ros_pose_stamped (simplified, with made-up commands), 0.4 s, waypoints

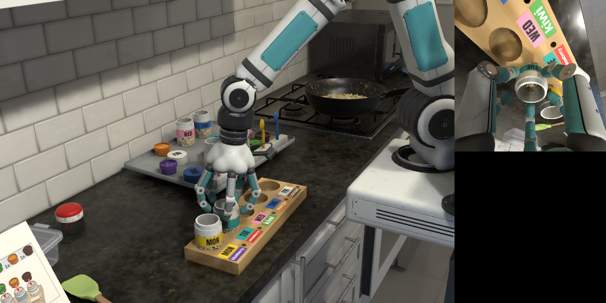R 407 299 86, 9 12 -99, -6 99 12, 67, tips 0 -42 147, 40 -12 147, 24 34 147, -24 33 147, -39 -13 147. Base. Camera -152 1090 616, 53 -76 -38, -83 -56 -4
pose: {position: {x: 0.4072, y: 0.2991, z: 0.0857}, orientation: {x: -0.026, y: 0.997, z: 0.061, w: 0.045}}
gripper: {position: 0.0668}
thumb: {thumb_x: 0.0000, thumb_y: -0.0422, thumb_z: 0.1466}
index: {index_x: 0.0397, index_y: -0.0123, index_z: 0.1470}
middle: {middle_x: 0.0236, middle_y: 0.0338, middle_z: 0.1472}
ring: {ring_x: -0.0240, ring_y: 0.0331, ring_z: 0.1466}
little: {little_x: -0.0388, little_y: -0.0129, little_z: 0.1467}
base: {forward: 0.0000, left: 0.0000, turn_left: 0.000}

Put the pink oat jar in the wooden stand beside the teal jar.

pose: {position: {x: 0.5267, y: 0.2271, z: 0.1502}, orientation: {x: 0.007, y: 0.997, z: 0.055, w: 0.045}}
gripper: {position: 0.0786}
thumb: {thumb_x: 0.0000, thumb_y: -0.0471, thumb_z: 0.1465}
index: {index_x: 0.0443, index_y: -0.0141, index_z: 0.1470}
middle: {middle_x: 0.0269, middle_y: 0.0380, middle_z: 0.1471}
ring: {ring_x: -0.0281, ring_y: 0.0386, ring_z: 0.1466}
little: {little_x: -0.0450, little_y: -0.0145, little_z: 0.1466}
